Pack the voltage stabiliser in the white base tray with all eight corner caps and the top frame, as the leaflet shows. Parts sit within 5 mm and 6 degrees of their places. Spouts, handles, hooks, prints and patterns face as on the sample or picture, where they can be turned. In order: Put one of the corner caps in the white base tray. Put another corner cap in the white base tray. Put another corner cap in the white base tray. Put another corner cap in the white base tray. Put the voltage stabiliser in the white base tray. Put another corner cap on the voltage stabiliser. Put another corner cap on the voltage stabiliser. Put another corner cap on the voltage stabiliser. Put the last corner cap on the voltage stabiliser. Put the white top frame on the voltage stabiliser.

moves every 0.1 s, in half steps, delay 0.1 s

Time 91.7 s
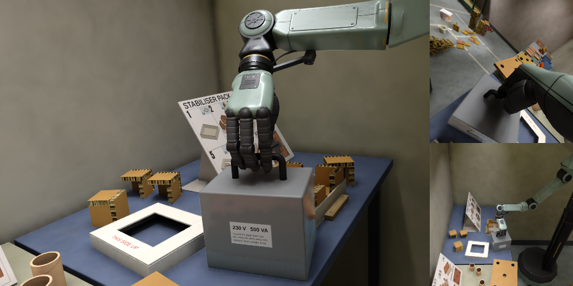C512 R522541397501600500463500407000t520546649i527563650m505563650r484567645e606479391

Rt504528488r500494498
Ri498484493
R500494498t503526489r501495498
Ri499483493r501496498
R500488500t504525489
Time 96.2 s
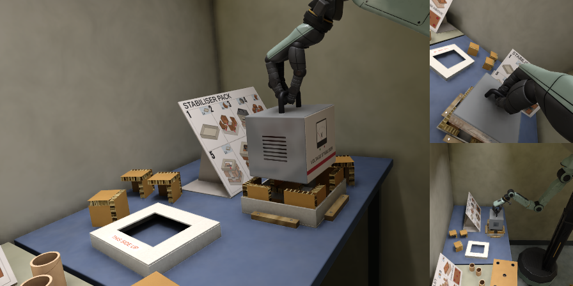C512 R546519449500600499420500560000t519550648i527563650m506560647r485561644e635496387

Ri501483493
R502492500502498500500i503485494
R504494497502496500500i502483493r501496498
R504494497500496498500i499481491
R504494497500496498500
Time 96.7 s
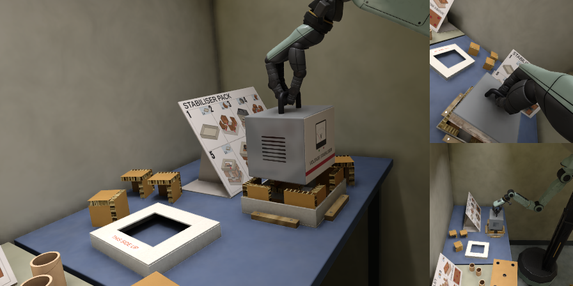C512 R546519449500600500419500558000t519550648i527563650m506560647r484561644e635496387

R502494498500496500500
R502496498500496500500
R504494497502496498500
R504492497
R502490498500498500500
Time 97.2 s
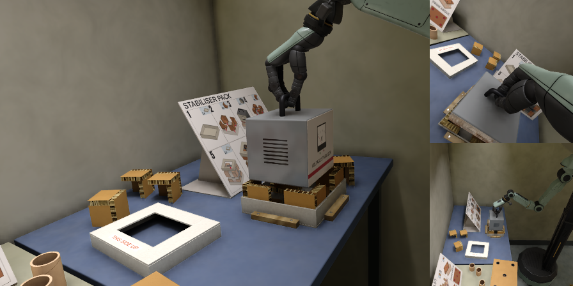C512 R546521449501600499417502555000t520550648i529562650m506560647r484562645e635496387

R502490498
hold
hold
hold
Ri497481491m500497498
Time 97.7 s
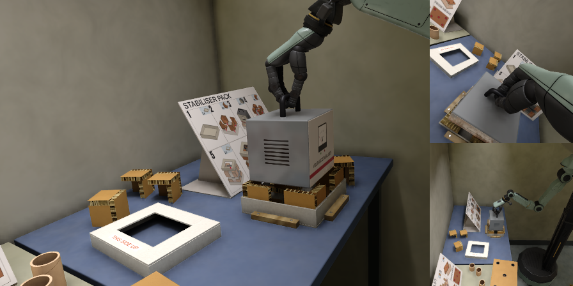C512 R546521449501600498416502555000t520550648i529562650m506560647r484562645e635496387

R504488497
hold
R504488497
hold
hold
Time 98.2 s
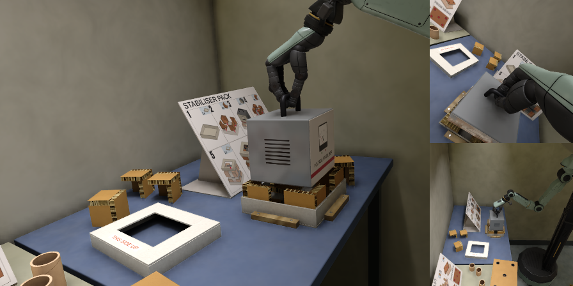C512 R546521449501600498416502555000t520550648i530561649m505559647r484562645e635496387

hold
R502490500502502500500
hold
R502492500502504500500
R502492500504504499500
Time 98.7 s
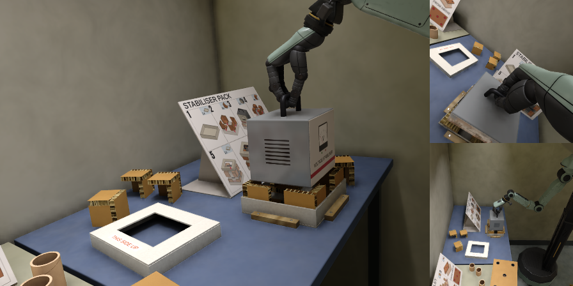C512 R546521449501600499417502556000t520550648i530561649m505559647r484562645e635496387

R502492500
R500490500502502500500
hold
R502490498502502500500
hold
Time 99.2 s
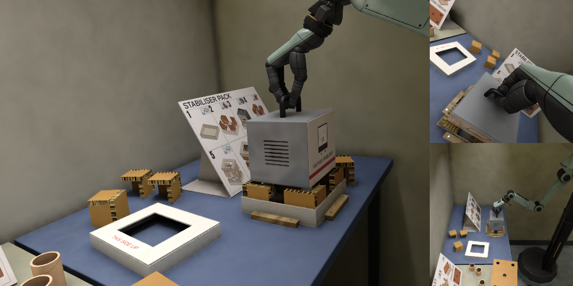C512 R546521449502600500418501558000t520550648i530561649m505559647r484562645e635497387

hold
R502488500t504524490i496480491m501496498
hold
hold
R502490500
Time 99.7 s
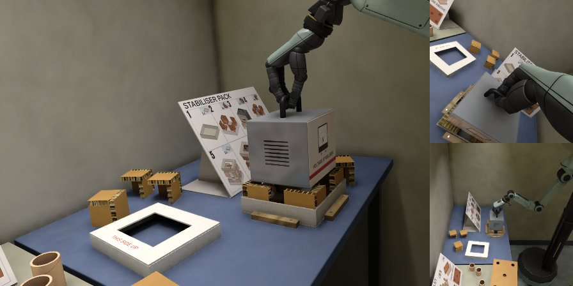C512 R546521449502600500419501558000t520549648i529562650m506559647r484562645e635497386

R502492498
R502494498500500498500
R502498500
R500498500
R502498498
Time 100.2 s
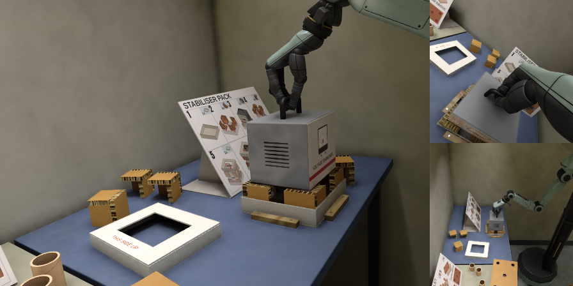C512 R546523449503600499419502558000t520549648i529561650m506559647r484562645e635496387

R502496498
R502494498
R502492500
R502492500
hold
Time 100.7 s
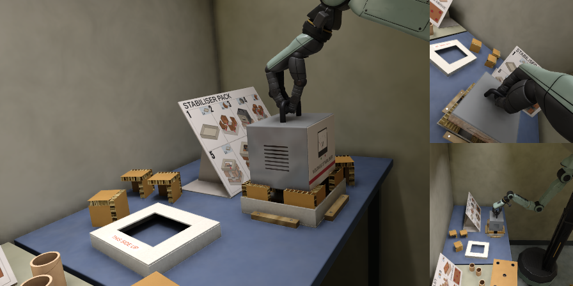C512 R546524449503600500419502558000t520549648i529561650m506559647r484562645e635497386

hold
hold
R502500498
R502512498
R504524497
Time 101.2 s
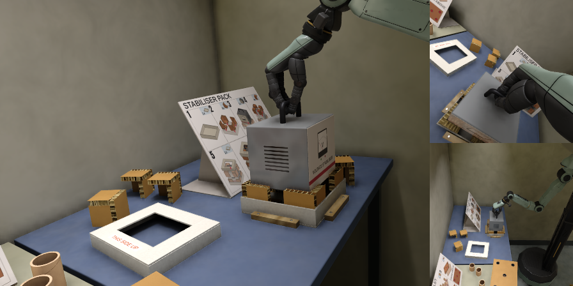C512 R546525449503600500419502558000t520549648i529561650m506559647r484562645e636497386

R502526500502500500500
R502526500
R502520498
R502512498
R502502500
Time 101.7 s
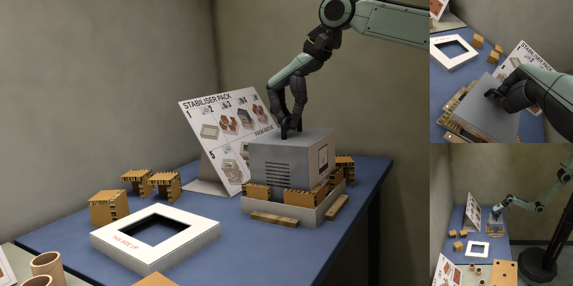C512 R546536449503600500419503558000t520549648i529561650m506559647r484562645e638498384

R502496500
R502496498
hold
hold
hold
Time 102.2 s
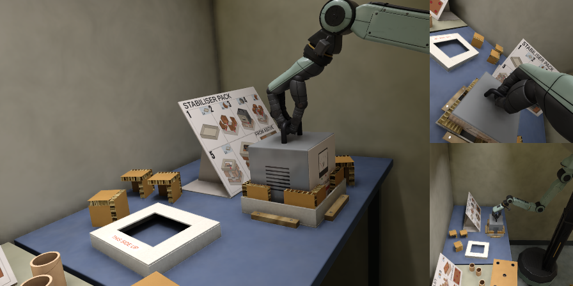C512 R546537449503600500419502558000t520549648i529561650m506559647r484562645e638498384

R502504498t502513496i498490496m500498499r501497499
Rt501500500i500499500m500499500r500500501
R504504497t500499500i500501500m500501500r500501500
Rm500501500r500501500
Rt500500499i500500499m500502500r500501499
Rt500499500i500501500m500502500r500502500
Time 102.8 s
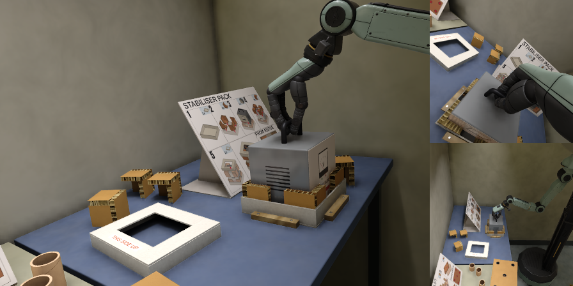C512 R546537449503600500419502558000t520547648i529563650m506559647r484563645e638498384

R502498500t500495500i500505499m500506500r500506500
R502494500t500491501i500511500m500511502r500510500
R500482500t499488501i499515500m499514503r500513501
R500468500t499487500i499514500m499515502r499513501
R500454500t500488500i499511500m499514501r500511500
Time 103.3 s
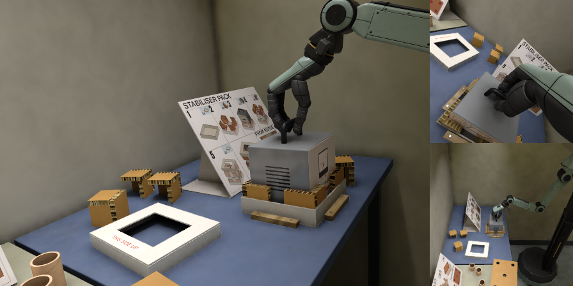C512 R546536449503600500419502558014t520539649i529574650m506571649r484573645e638498384

R500448500t500488500i499510501m500513501r500511500
R500460500t500492500r500508500
R500474500t500496500m500504500
R500484500i500501500
R500490500
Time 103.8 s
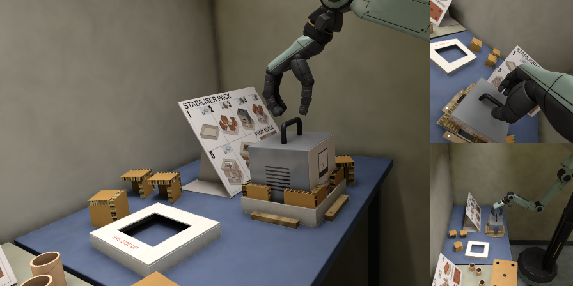C512 R546525449503600500419502558045t519524649i527588650m505588650r484588645e636497386

R500496500
hold
hold
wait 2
R498502500
hold
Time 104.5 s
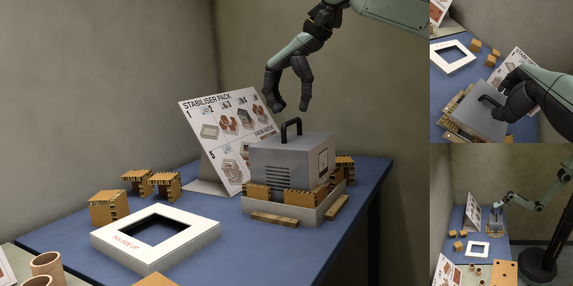C512 R546524449503600500419502558046t519524649i527588650m505589650r484589645e635497386

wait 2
Rt500499500i500502500
Rt500491502i501511502m500506501r500494498
Rt500478502i502524502m501518502r500477485
Rt501473500i503527500m502529501r502463462
Rt500474497i502523497m503529499r503469446
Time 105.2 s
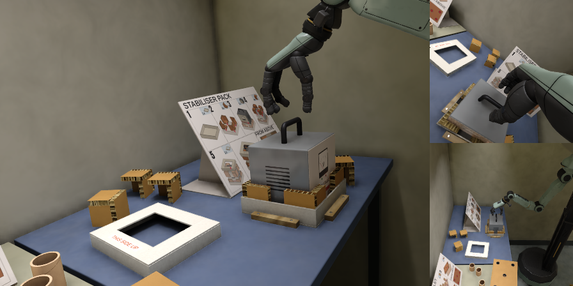C512 R546524449503600500419502558077t519508651i529607653m506601652r484571635e635497386

Ri501513497m502519498r502484457
Rr501496478
Rt500497499r500499492
Rr500501494
R503492504500498500500t500507501i500495501m500497500
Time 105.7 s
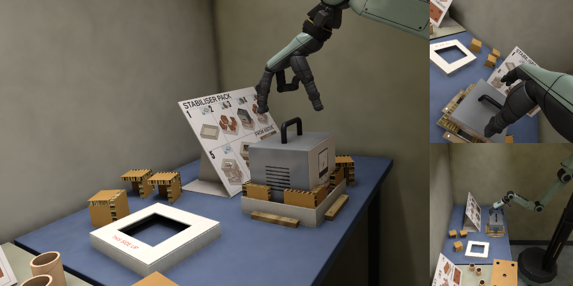C512 R546524449503600500419502558115t519487647i530625649m508625650r486548582e635497386

R507480505t500509501i500493501m500493500
R524482520500492500500t500508501m500490500
R550498542500484500500t500505500i500496500m500495500
R569518559498478502500t500503500i500497500m500495500
R576532566498476502500i500497500
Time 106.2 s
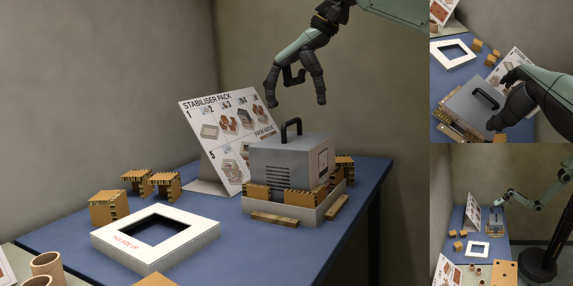C512 R556523458502600500412502548098t519498649i530616650m508616650r486548580e639497390

R578542566500476502500t500502500i500501500m500499500
R574550562500476502500t500505501i500499500m500498500r500500498
R569558559500478500500t500501500m500499500r500500501
R564564556500480500500t500502500i501500500r501500500
R560570553500482502500t500497500i500499500r500500501
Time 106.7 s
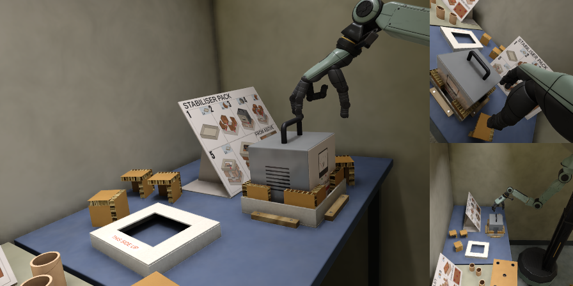C512 R574536473501600500404501529093t520501649i530614650m508613650r486548579e646497396

R557576547500482502500t500498500
R543576535500486500500
R524568520
R510552509502498500500
R502534502
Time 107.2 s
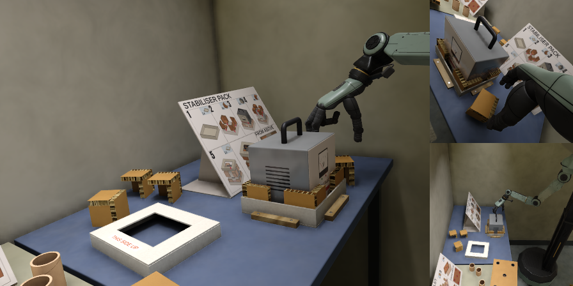C512 R585556483500600499402500518095t519499649i530613650m508613650r486548580e649494404

R502520500
R502510500
R500506500
hold
hold
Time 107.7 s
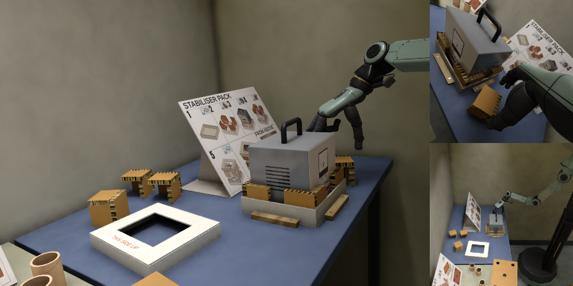C512 R586560483500600500402500517095t519499649i530613650m508613650r486548580e649494404

hold
hold
R500508500t500502500i500499500m500497500
R500518500t500506500i500495500m500493500
R500524500500498500500t500509500i500492500m500490500
R500528500t500508500i500491500m500495500
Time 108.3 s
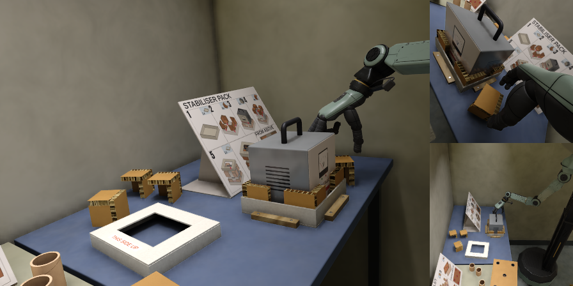C512 R586563483500600500401500517083t520505649i530608650m508606650r486548580e649494405

R500524500t500503500i500497500m500496500
R500518500t500502500i500497500
R500510500i500501500
R500504500t500503500i500499500m500498500r500500497
Rt500501500m500499500r501500500
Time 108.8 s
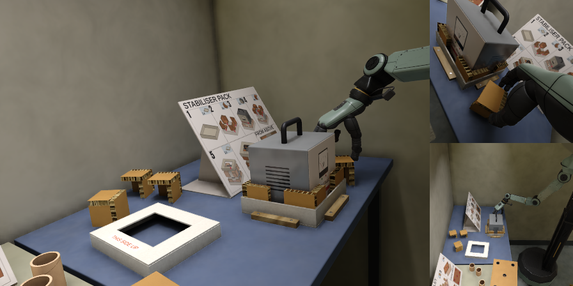C512 R586568483500600500401500516075t520509649i530604650m508603650r486548580e649493406

Ri500501500r500500501
Rt500503500i500499500m500498500r500500499
Rt500500499m501500500r500500501
Rt500501500i500501500m500499500r500500501
Rm500499500
Rt500504500i501498499m500495500
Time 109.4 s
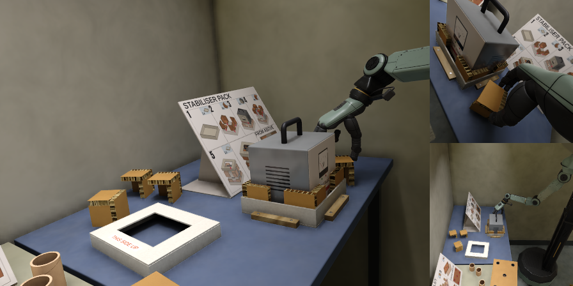C512 R586568483500600500401500516072t520511649i530604650m508601650r487548580e649493406

Rm500495500
Rt500499500i500497500m500499500
Ri500495500m500501500
Ri500494500
hold
Rt500502500i499500500m500499500
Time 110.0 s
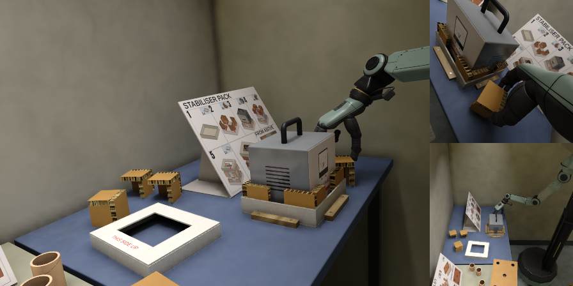C512 R586568483500600500401500516069t520511649i531598650m508600650r487548580e649493406

Rt500506500i499500500m500497499r500500497
R500498500r500500496
R500484498i500498500
R500464498i500497500m500498500r500500496
R499436494500504500500
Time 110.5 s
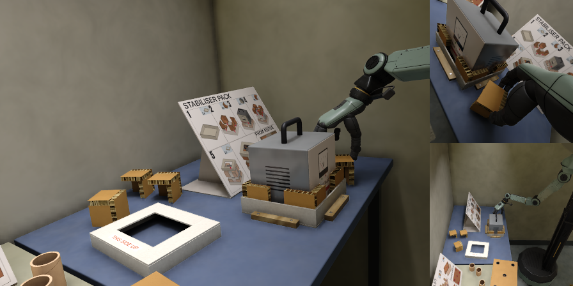C512 R586566483500600500401500516067t520512649i530598650m508598649r487548576e649493405

R498416488500508500500r500501497
R494410479500512498500
R492410467500518498500
R488418455498528500500
R486426444498534500500
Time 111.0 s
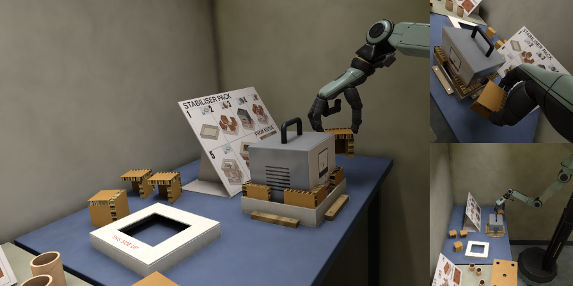C512 R585544479500600501403500526066t519512649i530598650m508598650r487549573e651497397

R486444440500536500500
R486464440498538500500
R481486448498532500500
R475502464500520500500
R475510482500510498500
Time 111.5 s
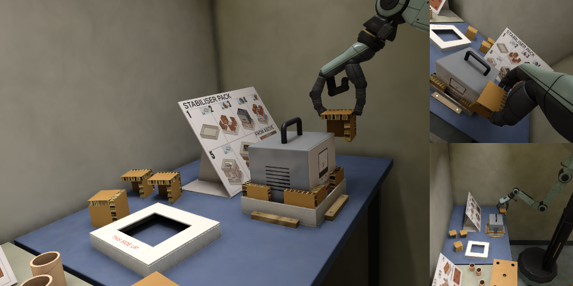C512 R580531463500600501417499556066t519512649i530598650m508598650r487549573e653502382

R477512496
R482508499498500500500
R490504500
R496502499
hold
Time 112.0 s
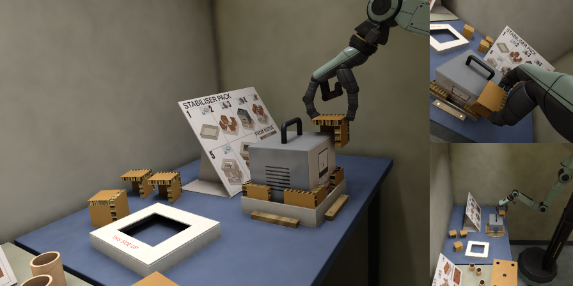C512 R575533461500600500420500560066t519512649i530598650m508598650r487549573e652502381

hold
R496510501500500502500
R492520499499500504500
R487524498499500504500
R488524500499500504500
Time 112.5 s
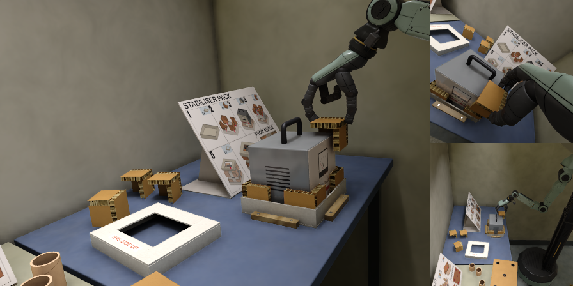C512 R574536460499600499420499560066t519512649i530598650m508598650r487549573e652502381

R488518500
R490510500
R492504499
R496502499
R498500498
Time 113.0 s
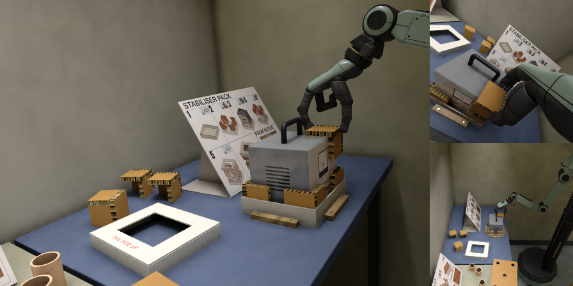C512 R571540460497600499420498560066t519512649i530598650m508598650r487549573e652502381

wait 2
Rt500502500i500499500m500499500
Rt501500500i500501500m500500501
Rt500499500m500501500
Ri500501500
R500500500t500499500i500501500m500502499
Rt500499500i500502500m500502500
Rt500495500i500505500m500505500
Rt501492500i500509500m500509500r500499503
Rt501490500i500511500m500511500r500499505
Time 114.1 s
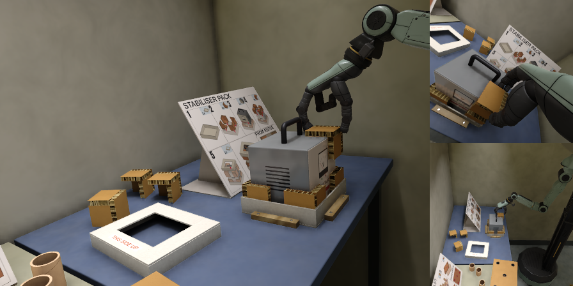C512 R571540460497600499420498560075t519508649i530602650m508602650r487549573e652502381

Ri500509500m500509500r500499505
Rr500500504
hold
R500498500
hold
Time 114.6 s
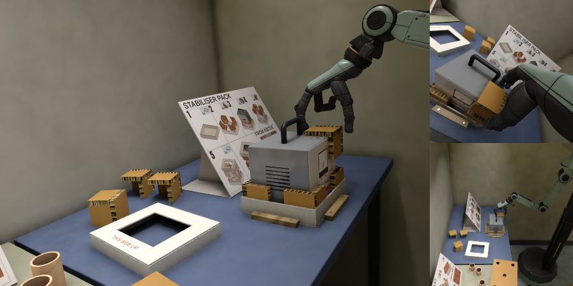C512 R571540460497600499420498560095t520499649i530613650m508613650r487548579e652502381

R500490500
R500474500498502500500
R501464506498510500500
R502464514498524500500
R505470517496532501500
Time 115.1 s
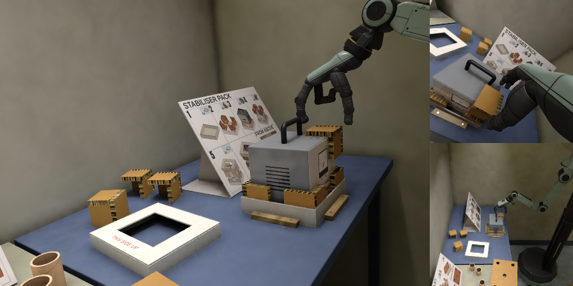C512 R571534461496600498424499565095t520499649i530613650m508613650r487548579e651501382

R505474519496536501500
R504476522496538501500
R504476522496538501500
R506476521496536501500
R505476519496536503500
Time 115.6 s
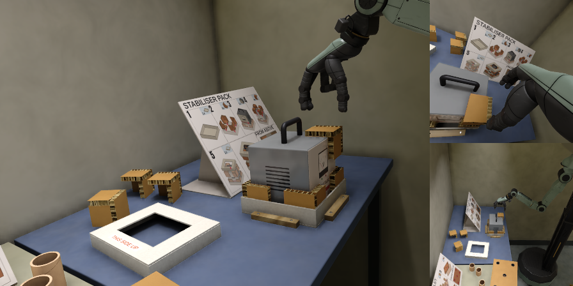C512 R572526467494600495455501589095t520499649i530613650m508613650r487548579e646500385

R503480518496534503500
R505484515498528500500
R504486511500520500500
R501492508500512500500
R501496504498508500500
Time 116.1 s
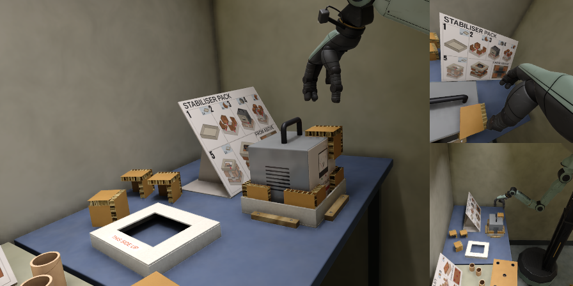C512 R573522471491599495476502597095t520499649i530613650m508613650r487548579e643499387

hold
R500498500
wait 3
B500500503
B500500511
B500500523
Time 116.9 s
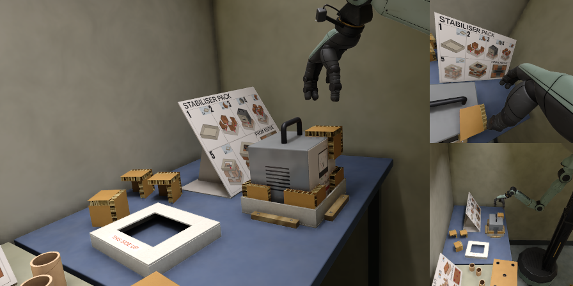C512 R572521471490599495478503598095t520499649i530613650m508613650r487548579e642498387

R498500498 B500500534
B500500543
R498500498 B500500550
B500500556
B500500559
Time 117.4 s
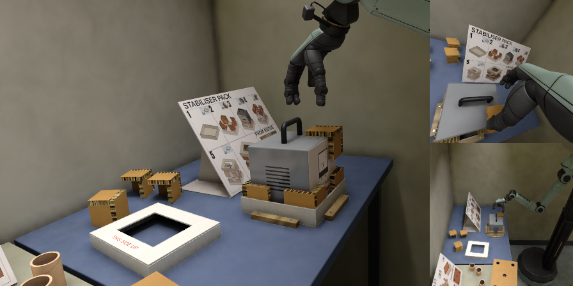C512 R556521455491599493465503594095t520499649i530613650m508613650r487548579e637498383

R500500498 B500500560
B500500557
B500500553
B500500546
B500500538
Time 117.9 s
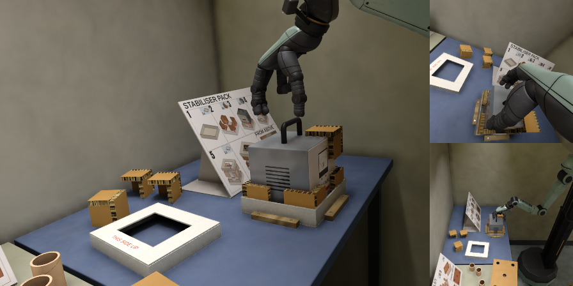C512 R534521425493599492445503584095t520499649i530613650m508613650r487548579e630498372

R501500504 B500500527
B500500516
R503500504500502500500 B501500506
B505500501
B513500499
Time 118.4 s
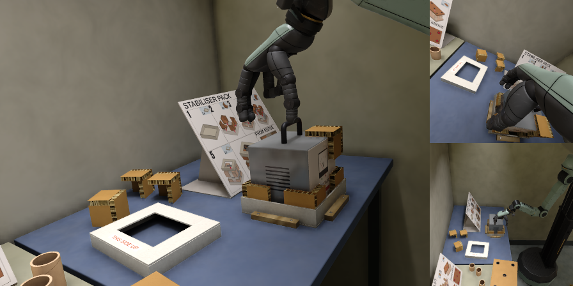C512 R528522412494599491438503579095t520499649i530613650m508613650r487548579e627498368

B522500499
B529500499
B536500500
B542500500
B548500500
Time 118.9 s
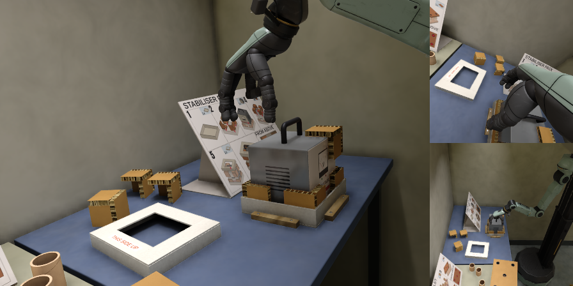C512 R517522419494599491439503579095t520499649i530613650m508613650r487548579e616498375

B553500500
B556500500
B559500500
R498500500 B561500500
B561500500
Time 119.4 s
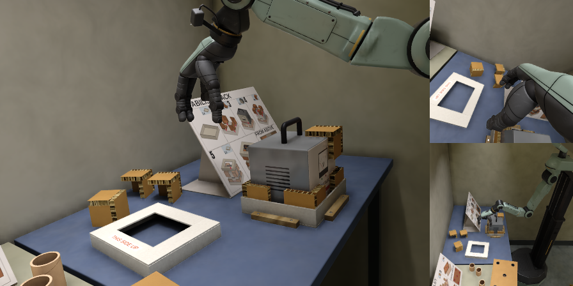C512 R488522437494599491439503579095t520499649i530613650m508613650r487548579e585498394

B560500500
B558500500
B556500500
B552500500
B547500500
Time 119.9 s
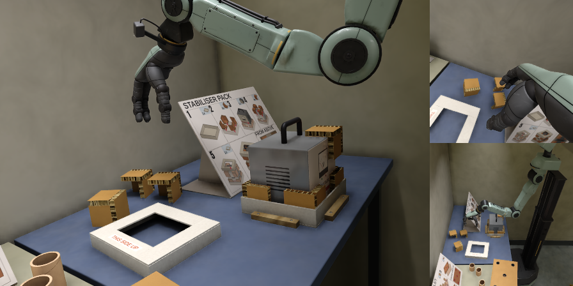C512 R460522454494599491439503579095t520499649i530613650m508613650r487548579e557498411

B542500500
B536500500
B528500500
B520500500
B513500500
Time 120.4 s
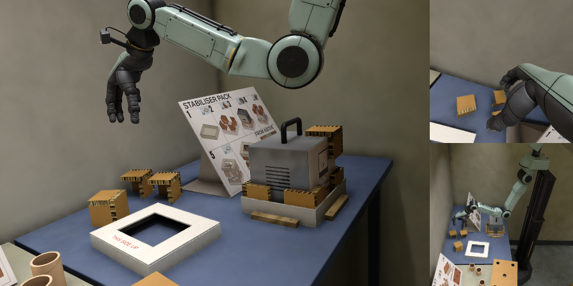C512 R443522465494599491439503579095t520499649i530613650m508613650r487548579e542498421

hold
hold
hold
hold
hold
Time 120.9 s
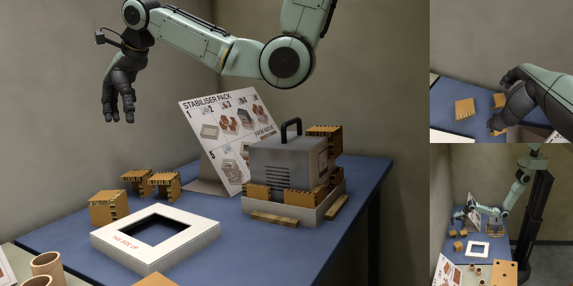C512 R442521466494599491439503579095t520499649i530613650m508613650r487548579e541498421

hold
R500506500
R502516500e500518500
R502530500e498534500
R500534500e498538500
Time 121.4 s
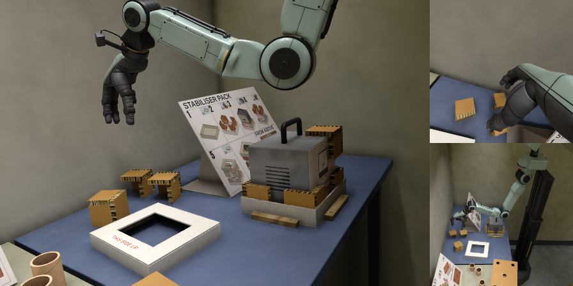C512 R442523466494599491439503579095t520499649i530613650m508613650r487548579e541500421

R498526500e498528500
R498512500
hold
hold
hold
